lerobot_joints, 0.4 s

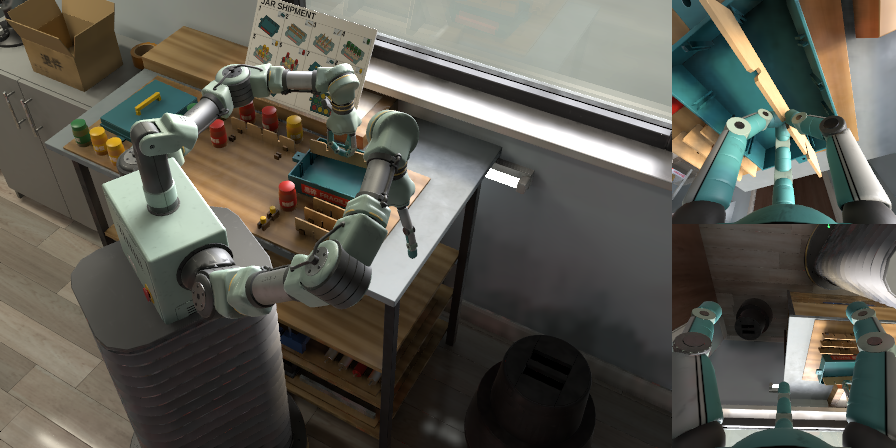R joints -23 132 55 96 -97 134 81, 377 -320 1274, 0 0 -100, 0 100 0, 142, tips 0 -82 147, 71 41 147, -71 41 147. L joints 94 31 -88 72 -125 112 37, 607 207 989, 3 -2 -100, 85 53 1, 0, tips 0 9 145, 5 -4 144, -5 -5 145. Torso joints 357. Base. Camera -235 -1147 2340, 36 60 -72, 85 -53 -2
{"right_j1.pos": -22.7, "right_j2.pos": 131.9, "right_j3.pos": 55.1, "right_j4.pos": 96.1, "right_j5.pos": -97.3, "right_j6.pos": 134.0, "right_j7.pos": 80.8, "right_grip.pos": 100, "right_thumb_x.pos": 0.0, "right_thumb_y.pos": -81.8, "right_thumb_z.pos": 146.7, "right_index_x.pos": 70.7, "right_index_y.pos": 40.8, "right_index_z.pos": 146.7, "right_middle_x.pos": -70.7, "right_middle_y.pos": 40.8, "right_middle_z.pos": 146.7, "left_j1.pos": 93.9, "left_j2.pos": 30.6, "left_j3.pos": -88.3, "left_j4.pos": 72.5, "left_j5.pos": -125.0, "left_j6.pos": 112.5, "left_j7.pos": 37.1, "left_grip.pos": 0, "left_thumb_x.pos": 0.0, "left_thumb_y.pos": 8.9, "left_thumb_z.pos": 145.4, "left_index_x.pos": 5.5, "left_index_y.pos": -4.5, "left_index_z.pos": 144.1, "left_middle_x.pos": -4.6, "left_middle_y.pos": -4.5, "left_middle_z.pos": 145.1, "t1.pos": 357.3, "forward.pos": 0.0, "left.pos": 0.0, "turn_left.pos": 0.0}

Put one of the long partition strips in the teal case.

{"right_j1.pos": -22.6, "right_j2.pos": 131.9, "right_j3.pos": 55.1, "right_j4.pos": 96.2, "right_j5.pos": -97.3, "right_j6.pos": 134.0, "right_j7.pos": 80.9, "right_grip.pos": 100, "right_thumb_x.pos": 0.0, "right_thumb_y.pos": -81.8, "right_thumb_z.pos": 146.7, "right_index_x.pos": 70.7, "right_index_y.pos": 40.8, "right_index_z.pos": 146.8, "right_middle_x.pos": -70.7, "right_middle_y.pos": 40.8, "right_middle_z.pos": 146.8, "left_j1.pos": 93.7, "left_j2.pos": 29.3, "left_j3.pos": -90.1, "left_j4.pos": 70.9, "left_j5.pos": -125.5, "left_j6.pos": 113.2, "left_j7.pos": 36.2, "left_grip.pos": 23, "left_thumb_x.pos": 0.0, "left_thumb_y.pos": -17.1, "left_thumb_z.pos": 127.0, "left_index_x.pos": -23.1, "left_index_y.pos": 12.8, "left_index_z.pos": 117.2, "left_middle_x.pos": 25.2, "left_middle_y.pos": 14.6, "left_middle_z.pos": 115.1, "t1.pos": 357.3, "forward.pos": 0.0, "left.pos": -0.1, "turn_left.pos": 0.0}
